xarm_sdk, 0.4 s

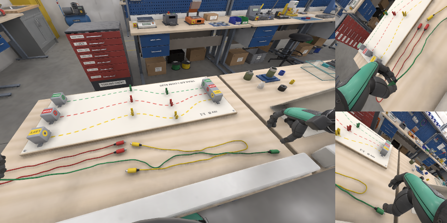R 364 -389 101, 1 1 -100, 100 4 1, 49, tips 15 15 125, 23 79 126, 6 79 125, -10 40 66, -22 39 59. L 212 469 109, -26 3 -97, -96 11 26, 8, tips 15 -35 125, 24 -58 125, 7 -58 125, -10 -43 56, -22 -41 51. Base. Head 0 42. Camera 114 0 470, 69 0 -73, 0 -100 0
right.set_servo_cartesian([364.4, -389.1, 101.1, 179.3, -0.4, 92.1])
right.set_gripper_position(432)
right.move_thumb(15.0, 15.1, 124.6)
right.move_index(23.2, 78.8, 125.6)
right.move_middle(6.4, 78.9, 125.1)
right.move_ring(-9.9, 39.9, 65.5)
right.move_little(-21.6, 39.0, 59.3)
left.set_servo_cartesian([212.4, 468.7, 109.3, 165.0, -0.3, -96.8])
left.set_gripper_position(73)
left.move_thumb(15.4, -34.7, 124.7)
left.move_index(23.9, -57.5, 124.7)
left.move_middle(6.5, -58.5, 124.8)
left.move_ring(-10.2, -43.4, 55.8)
left.move_little(-21.7, -41.5, 50.8)
base.move(0.0, 0.0, 0.0)
head.move(0.0, 42.3)

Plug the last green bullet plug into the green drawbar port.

right.set_servo_cartesian([353.3, -406.5, 58.0, 179.6, -0.1, 92.1])
right.set_gripper_position(431)
right.move_thumb(15.1, 14.8, 124.6)
right.move_middle(6.3, 78.5, 125.0)
right.move_ring(-10.0, 39.2, 64.9)
right.move_little(-21.3, 39.0, 59.4)
left.set_servo_cartesian([213.1, 468.9, 109.1, 165.0, -0.3, -96.8])
left.set_gripper_position(0)
left.move_thumb(15.7, -57.5, 115.8)
left.move_index(22.4, -50.1, 121.8)
left.move_middle(5.5, -45.5, 118.7)
left.move_ring(-10.2, -43.1, 55.6)
left.move_little(-21.2, -41.2, 51.1)
base.move(0.1, 0.2, 0.0)
